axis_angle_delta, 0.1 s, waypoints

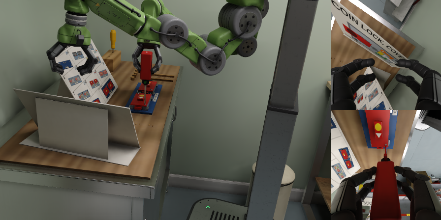R 417 191 189, -11 48 -87, -97 -24 -1, 35, tips 18 -26 146, 18 25 146, -18 25 145, -18 -25 146. L 522 559 265, 11 9 -99, 75 65 14, 45, tips 18 31 131, 18 -30 131, -18 -30 131, -18 29 130. Base. Camera -54 1448 621, 27 -87 -41, -95 -32 6

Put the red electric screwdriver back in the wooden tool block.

right position: 0.0 0.0 0.0; rotation: -0.01 0.01 1.00 5.1; gripper: 2.0; thumb: 0.0 3.5 -1.7; index: 0.0 -4.6 -2.4; middle: 0.0 -4.7 -2.7; ring: 0.0 4.8 -3.0
left position: -0.1 0.0 0.0; gripper: 4.5; thumb: 0.0 -0.1 0.0; index: 0.0 0.0 0.0; middle: 0.0 0.1 -0.1; ring: 0.0 0.0 0.0
base: 0.0 0.0 0.0
